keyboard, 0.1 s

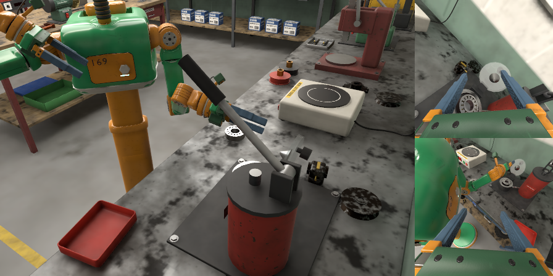R -344 309 803, 74 66 10, 15 -2 -99, 80. L 129 452 718, 91 25 -34, -6 -73 -69, 80. Camera 637, -2 56 83, 100 3 0

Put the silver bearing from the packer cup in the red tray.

L> a1 f6 s4 i4 e3
